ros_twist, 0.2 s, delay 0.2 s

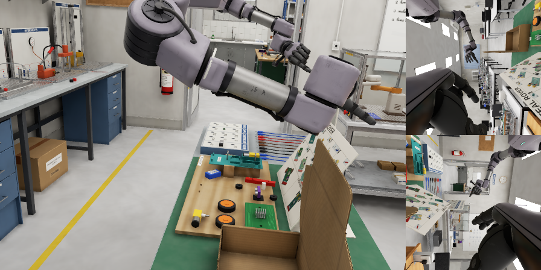R 398 -312 430, 75 43 -50, -32 90 30, 96, tips 15 -12 123, 26 105 124, 5 106 125, -16 106 122, -40 102 103. L 397 311 430, 74 -44 -50, 33 90 -30, 23, tips 15 -20 124, 23 -73 126, 5 -43 74, -11 -40 66, -27 -37 59. Base. Camera 144 -1116 597, -9 95 -31, 99 12 6

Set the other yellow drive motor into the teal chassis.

right_twist: {linear: {x: 0.000, y: 0.000, z: 0.000}, angular: {x: 0.00, y: 0.00, z: 0.00}}
right_gripper: {position: 0.084}
right_thumb: {thumb_x: 0.000, thumb_y: 0.000, thumb_z: 0.000}
right_index: {index_x: 0.000, index_y: 0.000, index_z: 0.000}
right_middle: {middle_x: 0.000, middle_y: -0.207, middle_z: -0.083}
right_ring: {ring_x: 0.015, ring_y: -0.180, ring_z: -0.030}
right_little: {little_x: 0.025, little_y: -0.110, little_z: 0.022}
left_twist: {linear: {x: 0.000, y: 0.000, z: 0.000}, angular: {x: 0.00, y: 0.00, z: 0.00}}
left_gripper: {position: 0.022}
left_thumb: {thumb_x: 0.000, thumb_y: 0.000, thumb_z: 0.000}
left_index: {index_x: 0.000, index_y: 0.000, index_z: 0.000}
left_middle: {middle_x: 0.000, middle_y: 0.000, middle_z: 0.000}
left_ring: {ring_x: 0.000, ring_y: 0.000, ring_z: 0.000}
left_little: {little_x: 0.000, little_y: 0.000, little_z: 0.000}
cmd_vel: {linear: {x: 0.000, y: 0.000}, angular: {z: 0.00}}
